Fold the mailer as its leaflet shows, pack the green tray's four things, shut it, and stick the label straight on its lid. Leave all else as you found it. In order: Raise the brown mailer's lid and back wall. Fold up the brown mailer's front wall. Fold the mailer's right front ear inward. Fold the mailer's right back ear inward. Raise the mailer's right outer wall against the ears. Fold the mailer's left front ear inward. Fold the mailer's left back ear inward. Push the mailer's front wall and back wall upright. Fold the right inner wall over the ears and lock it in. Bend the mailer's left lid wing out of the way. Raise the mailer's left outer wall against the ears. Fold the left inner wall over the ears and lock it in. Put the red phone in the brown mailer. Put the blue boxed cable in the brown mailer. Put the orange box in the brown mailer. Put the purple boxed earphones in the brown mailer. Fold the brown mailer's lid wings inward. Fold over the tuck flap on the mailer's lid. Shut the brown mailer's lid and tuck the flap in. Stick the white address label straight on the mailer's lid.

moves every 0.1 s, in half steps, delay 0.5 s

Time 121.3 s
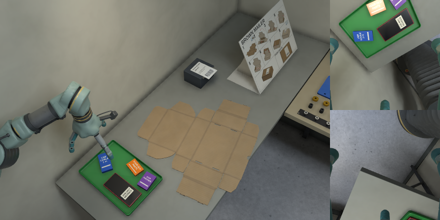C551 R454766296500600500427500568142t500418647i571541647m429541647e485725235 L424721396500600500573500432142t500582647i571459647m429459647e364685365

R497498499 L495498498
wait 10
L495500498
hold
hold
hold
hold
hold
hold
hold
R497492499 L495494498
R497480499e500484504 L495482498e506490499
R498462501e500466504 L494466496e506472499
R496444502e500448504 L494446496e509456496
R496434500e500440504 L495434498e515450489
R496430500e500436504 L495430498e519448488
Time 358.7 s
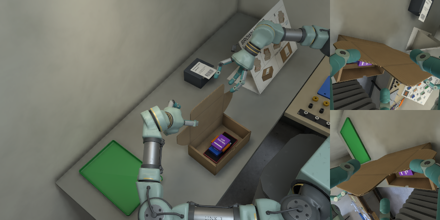C551 R546735471442575468581549469083t500450646i543525647m457525646e650703486 L500735428536574557474449582084t500550647i543475647m457475647e481711326

R510506504478548464500t500507499i491495499m509495499 L495506489462452481500t500493500i491505499m509505499
R513508499474544465500t500503500i497498500m503499500 L501506487464456476500t500497500i497501500m503501500
R515508494470538469500t500506499i493496499m507496499 L506508484468460470500t500496499i494503499m506504499
R515508489465536474500t500500501i499500500m501500500 L510508483473462466500t500499500i499500500m501501500
R516508487462536481500t500500501i500502501m500499501 L512508482477464462500i501500500
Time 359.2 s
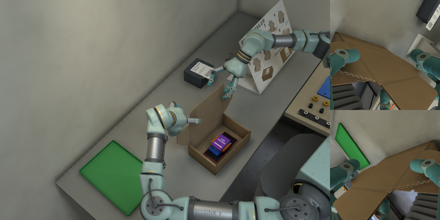C551 R541743470447578468582538456084t500450646i543525647m456525646e643704486 L502743433535577553460461583084t500550647i543475647m457475647e482713332

R514508483460534487500t500500501i499502501m500499501 L513508484483466460500i500500501
R513508484458534494500t500505499i493498499m506495499 L513508486491466458500t500496500i495503500m505504500
R510508483459532500500t500512498i485494497m513490497 L517508488497468458500t500490499i487506498m512508498
R504506479466526506500t500520495i475489492m524484492 L521506493505476465500t500481496i476512493m523515493
R500504474472518512500t500521494i473490491m526483491 L525504498512484473500t500479494i473512490m526516490e502540473
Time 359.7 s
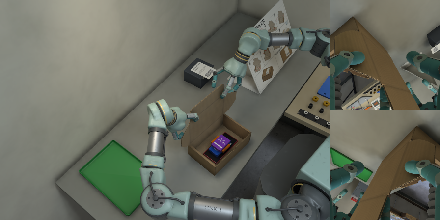C551 R543745470456584467570509429071t500457646i538519646m462523646e640702486 L502745430534583543432490573071t500544646i537479646m462477647e482710335

R496500471484506518500t500494502i506507503m494501502 L529500501519494483500t500504501i505493502m494497502
R493498468491498525500t500488504i515514507m485505505 L531498506524500490500t500511504i514487506m484492506
R489496468499490529500i520520509m479508506 L533496510529508496500i519483507m478488507
R485500469502488530500t500497501i516521507m485503504 L529498512529512501500t500503501i512486504m485494503
R492498486500496511500i512520504m489500502 L510498504511506500500i504490502m496499501
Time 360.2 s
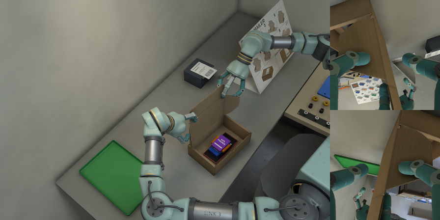C551 R546747467452575456553485416049t500467645i529510644m472518645e644708486 L505747428546575547419515556050t500534645i529487645m472483645e482717331

R502498506497508488500i507516502m493497501 L489498494487494499500i500495501m503502499
R509496522499512472500i503513501m496494500 L476498489472490501500i497498500m506503499
R511494530506508467500t500498500i499511500 L469496487468492507500t500498500i500500499m503502499
R506490530520494474500i497508499m498492499 L469492494477508523500t500502500i494505498m501500499
R503484527532480484500t500495500i499507499m496493498 L473484498486520534500t500506500i497504498m497498499
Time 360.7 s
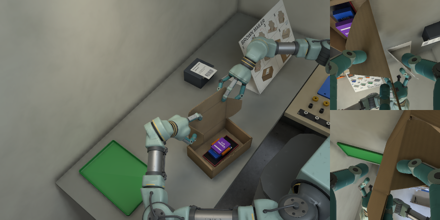C551 R544747462442565451556487418060t500463646i535512646m468524647e649715486 L510747430551564557420513558065t500537647i538479648m464479648e483724327

R512468528529480492500i499504499m498494498 L475468491494522531500i497504499
R523450529t500493500i503505499m495498498 L472450479498514520500t500505500i500501499m496498500
R536436533i502504499m496500499 L466436467t500506500i504498500m495497500
R537432530t500496500i502497499 L467432464
R528448521i500493500 L478448473t500503500
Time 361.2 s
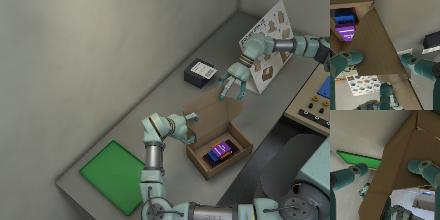C551 R545747466449573454552483416071t500462647i540526648m461524648e645710486 L506747428548572549418517555063t500536647i538476647m467481647e482718330

Ri499492500m501500500
Rm502500500
R503496501m502501500
Rm503501500 L501498497
Rm503502500
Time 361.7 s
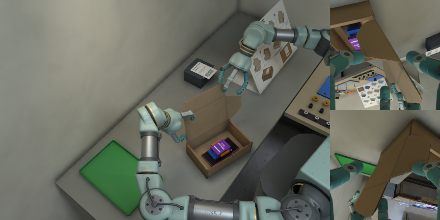C551 R549739472456580459558491419081t500455647i541531647m456521646e645701486 L499739424542580543422507562073t500545647i538478646m461478646e481708330

R508490492508496503500t500497500i502501500m500502500 L504498498503508503500t500495500i496502500m504502500
R516478487521490508500 L504500505511520506500
R526468478532486515500 L504502509519534509500t500495500i496502500m504502500
R530466472538484519500 L503504512524540511500t500495500i496502500m504502500
R527470467542482521500 L503502512527544512500t500496499i496503499m504503499
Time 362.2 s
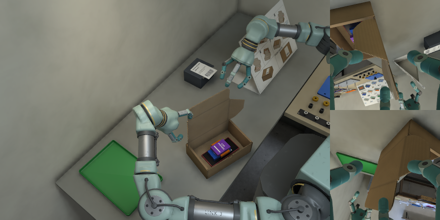C551 R551736474456580459558491419077t500454647i540523647m457522646e646700486 L498735423542580543422507562075t500546647i539477646m460477646e481706329

R523478462542482521500 L504502514527544512500t500487497i484509496m516509496
R517488458542480521500 L502504514527544512500t500496499i496502499m504502499
R513496453541482520500 L502504514526544511500t500502501i502499501m498499501
R509500459533484516500 L502504510522538510500
R505500472522490510500
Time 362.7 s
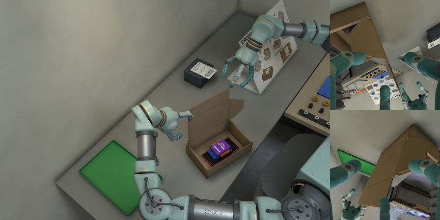C551 R554732472453582468563506423080t500452647i542524647m458524646e651697486 L498736424545578543431499573066t500540647i535480646m464479646e481707331

L503498501508512503500
L502498499
hold
hold
R492514497498500501500 L511512506497498497500
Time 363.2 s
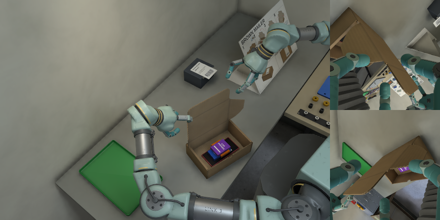C551 R557730464444582485569535437081t500451647i542524647m458524646e658695485 L498737427552574542456480588056t500536646i531482646m469482646e482709334

R481532495494500502500 L521526515496494495500t500499500i499500500m501500500
R469548494493500503500 L531540522494492492500t500496499i495503499m505503499
R465552493493500503500t500499500m500501501 L532544523494492492500t500498500i498501500m502501500
R464552491493500503500 L523534518493490488500t500494499i493504499m507504499
R466550493491502499500i501501500m499501500 L514520512490488487500t500499501i500500501m500500501
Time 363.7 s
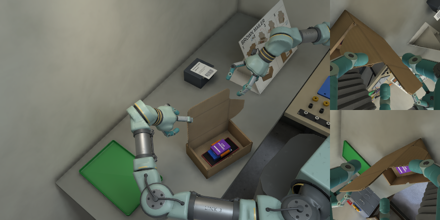C551 R557730463443581487570539440081t500451647i542524647m458524646e658695485 L498737428553574542462476589059t500538647i532482646m467481646e482709335

R478538494483514490500e466514501 L505508502489484485500t500496499i494503499m506503499
R490526498475528478500t500501500i499499500m501499500 L502502499487484486500t500501501i501500501m499500501
R501514502468542470500i500499500 Lt500500501
R506510504464548467500t500503500i498498500m503498500 L501498497495494493500t500501501i502499501
R508508499463544474500t500507499i491495499m508495499 L504498498
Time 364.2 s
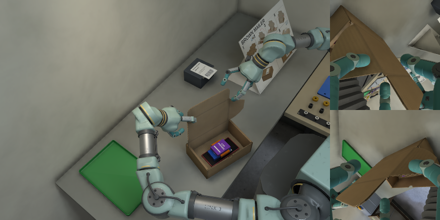C551 R551738462442580484569538439081t500451646i542524647m457524647e654701486 L503744431555573542457482588052t500534646i529483646m471483646e483714338

R508506494466536482500t500503500i497499500m503499500
R509506490468528492500t500506499i493496499m507496499
R508504488469524498500t500508499i491495498m509495498
R507506486468524503500t500501500i500501500m500500501
R507506486469524504500t500499501i500502501m499500501
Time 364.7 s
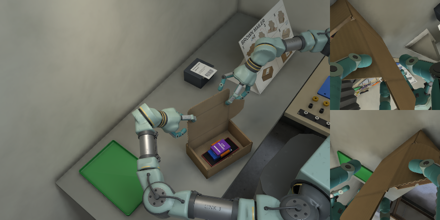C551 R549745462449584480560518422080t500452647i542524647m458524647e648702486 L503745432557571542448492585049t500533647i528484647m472484647e483715339

R505504485469524509500i503505501m496501501
R504506483472522512500i500503501m499499500
R499504483480514515500t500504500i495500500m504495499 Li500499500
R496502480489506515500t500509498i488496498m511491497
R491498478499498518500t500515496i480492495m519487494
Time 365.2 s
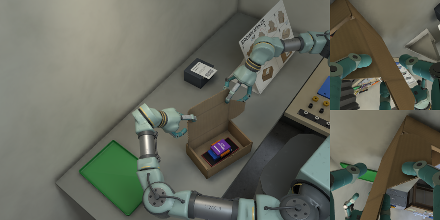C551 R551746461450582471542494410060t500461645i534517645m467520646e650705486 L503745432557570542448492585049t500533647i528484647m472484647e483716339

R485496476505494517500t500499501i500504501m498500501 Li499498500
R484496477510488519500t500494502i505508503m491503503
R484496478512486517500i510511503m485506503
R493498488505494507500i507511502m489503501
R503500503495506493500i504510502 Li496499500
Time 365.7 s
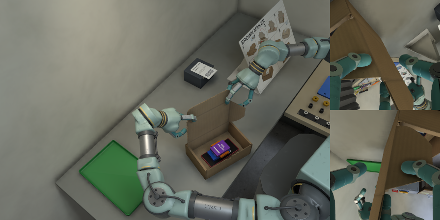C551 R551747458442574466532482407062t500460646i535516646m467521646e655712486 L503745432557570542448492585049t500533647i529485647m472484647e483716339

R513500514488514483500
R516500522489514479500i500509502 L504498498503502501500
R514494522502504480500i498509501m499496500 L506494498512512512500i496497500m500502500
R510488519514492481500t500498500i499509500 L502488495522524521500t500503500i500495500m497499500
R517470519516490487500 L489472485522524521500i501495499m497498500
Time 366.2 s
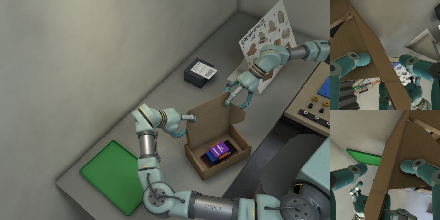C551 R549747455436568465539490409063t500461647i536515646m465521647e656714486 L503745432557571542448492585051t500533647i531484647m472482647e483715339

R529452522t500494500i503507499m499497499 L474456474i502497499
R541438524 L461442464t500509500i509496500m493495500
R545434524 L458440463i509498501
R534450518i501499499 L469454474
Ri500495500m500499500 Li503500500
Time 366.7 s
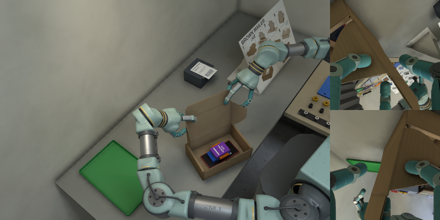C551 R551747458443575466534483407070t500461647i537523648m460524647e654711486 L504745432556571542453486587050t500533647i528483647m471484647e483715338

Ri499494500m501499500 L495488493
R502496499500498500500m502501500
hold
hold
hold
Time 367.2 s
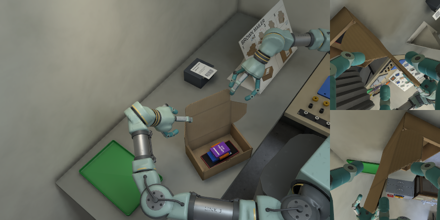C551 R557737463446578468536487407077t500455647i540529647m459522646e658704486 L497736427555572543460477589069t500543647i536478647m464479647e482709334

hold
R510486502 L489496468
R517476508 L479498435498496501500t500495500i496502500m504502500
R520466511 L481514410489482505500t500487500i490506500m511506500
R517466510t500496500i503501500m497502500 L494538405481468510500i490506500
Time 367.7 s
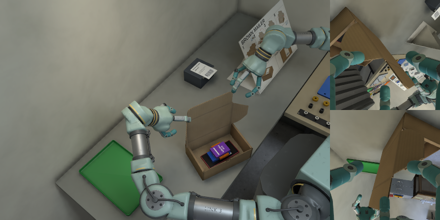C551 R558736464447578468536487408074t500455647i539523647m460522646e659704486 L496735426555572543460478589070t500544647i537478647m463479647e482709334

R510470509508492503500 L514566409473456514500t500495499i494504499m506503499
R504474509513482505500 L525586416469450515500t500487496i484510494m516509494
R495480509519474509500i502501500 L533598419468446516500t500496499i496503499m504503499
R488484507520472511500 L536602422468446516500t500489497i489507496m512507496
R484488504522472510500 L539598429468446516500t500505502i506496503m494497503
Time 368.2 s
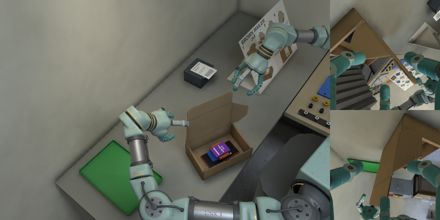C551 R560734465447578468536487408074t500455647i539523647m461522646e660703486 L494735419553573543458479588062t500539647i534480647m466480647e481709327

R484488504522472510500 L544592440469448515500
R484488504522470510500 L550580464479462511500
R484488504522470510500 L554570488487478505500i503498501
R484486504522470510500 L559560512
R484486504522472510500 L558552525
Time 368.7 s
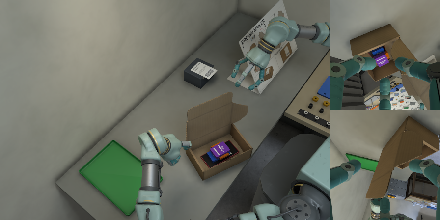C551 R561729467447579468545494411081t500451647i542524647m458524646e660700486 L496750404534584542435489575033t500526645i521488644m479488644e482712308

R484486504522472510500 L550552525
R484486504523472512500 L534554518
R484488504523470512500 L524556510
R484488504520472511500 L518554506t500496500i497502500m504502500
R490490502514480507500 L512538503t500495500i496503500
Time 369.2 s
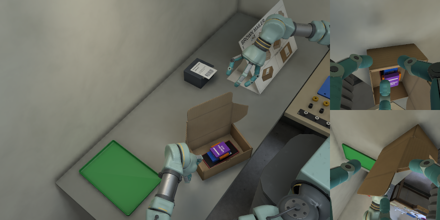C551 R557727468448580469563512423081t500451647i542524647m458524646e656698486 L506769395516593534417493556044t500530647i526485647m474485647e482717306

L512522502t500491500i493504500m508504500
R499496498 L510504502t500495500i496502500m505503500
R501498497503498501500 L509498501t500495500i496502500m505503500
Lt500495500i496503500m505503500
Lt500495500i496503500m505503500
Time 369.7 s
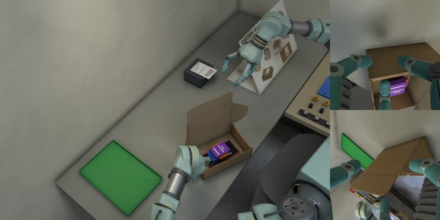C551 R553725470448580471576527440081t500451647i542524647m458524646e652697486 L513780399516593534417494556043t500530647i526485647m475485647e483724312

R502498499500500500500 Lt500495500i496503500m505503500
Lt500495500i495502500m505503500
Lt500495500i495502500m501500500
Lt500499500i495502500m500500499
Li494503500
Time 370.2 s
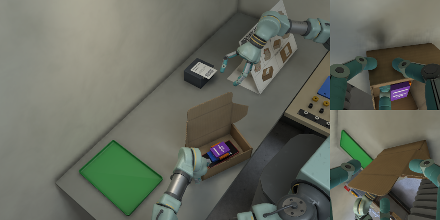C551 R552724470448580471578531445081t500451647i542524647m458524646e651696486 L514783400516593534417494556026t500520647i519489647m483490647e483726313

Li494503499
Li493503499
Li492503499
hold
Lt500495498i492503496m507503497
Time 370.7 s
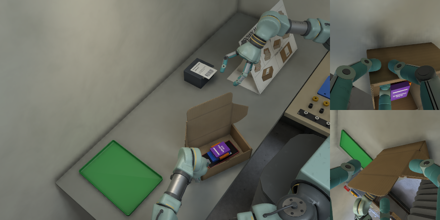C551 R552725470448580471578531445081t500451647i542524647m458524646e651696486 L514783400516593534417494556016t500515647i514493648m485491647e483726313

R501496497 Lt500486493i481509486m519510489
Re497492499 Lt500478487i471515476m529516480
Lt500479487i470514475m531518476
hold
hold
hold
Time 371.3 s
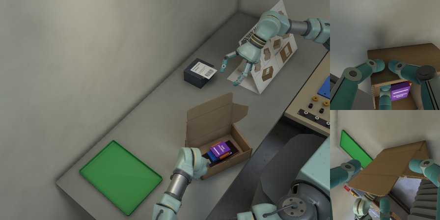C551 R552725470448580471578531445081t500451647i542524647m458524646e651696486 L514783400516593534417494556012t500514647i509497648m484491647e483726313

L502498499
L502502499
L504502498500498500500
L505502496500496500500
L508502494500492500500
L512502493502488499500
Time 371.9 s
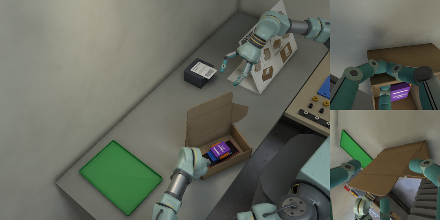C551 R552724470448580471578531445081t500451647i542524647m458524646e651695486 L514783400516593534417494556005t500508644i507501645m486492646e483726313

R498502496 L518502492502484499500m530517477
R498506494 L522502491501482497500
R495508493 L524502490499480498500
R495510493 L525500492499478498500
R493510494 L525502492499478498500
R493510494 L525502492499478498500
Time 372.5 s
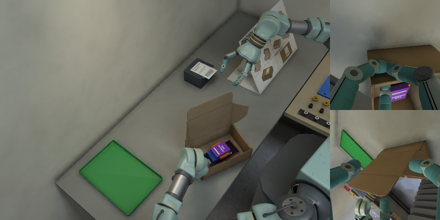C551 R552724470448580471578531445081t500451647i542524647m458524646e651695486 L515783400513593535415493552005t500509644i507501645m486492646e483726313

R493510494 L523502492500480500500
R495510493 L523502492500482500500
R495510493 L520502496500486500500
R495510493 L516502497499490498500
R496506495 Lm527518478e499498507
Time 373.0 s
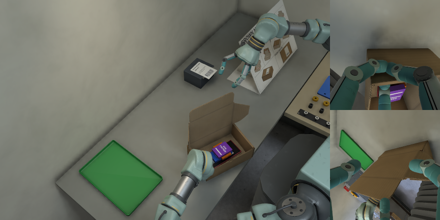C551 R551727469448580471578531445081t500451647i542524647m458524646e650696486 L518783398508593536408493539004t500509644i507502645m488492646e484728313

hold
L506502498
hold
hold
R535496491501502497500i499500500m501500500
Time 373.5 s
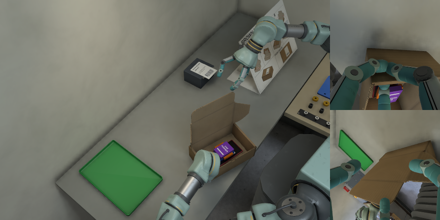C551 R549729468448580471578531445081t500451647i542524647m458524646e649697486 L521783398504593537405493529004t500509644i508502645m489492646e484730315

R566494483502504495500t500506499i493496499m508496499
R591494470503504492500t500502500i498499500m502499500
R594498456502504490500t500508499i490494499m510494499
R584508436503506486500t500499500i502501500m498501500
R571518418505510481500i502501500
R557528400507512475500m495503501
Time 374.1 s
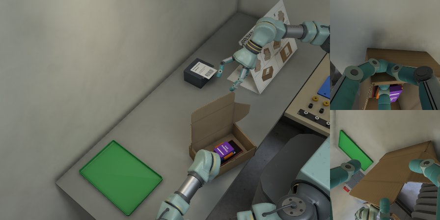C551 R550729468448580471578531445081t500451647i542524647m458524646e649697486 L521783398504593537404493528004t500509644i508502645m489492646e484729315

R544538388508514473500
R531546383508514473500
R518554384506514473500
R505562385506514473500
R493570386506514473500
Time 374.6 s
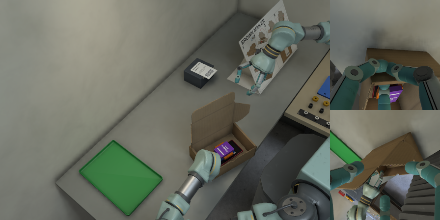C551 R567730459453585475578526443072t500455646i538522646m463522646e662696485 L522783398504593537404493528004t500509644i508502645m489492646e484729315

R478576388506514473500
R465584393506514473500
R456590401506514473500e324524455
R454596413506514473500
R456598432506510482500
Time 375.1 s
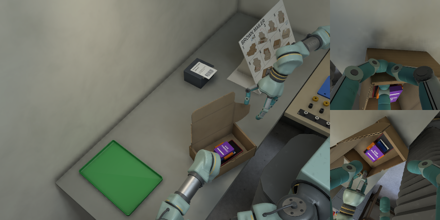C551 R573739439466592483576517437076t500454646i540523646m460523647e650693485 L522783398504593537404493529004t500509644i508502645m489492646e484729315

R460600452
R467602473
R471598488500500500500
R473574509500496500500
R474544526500494500500 L503502501
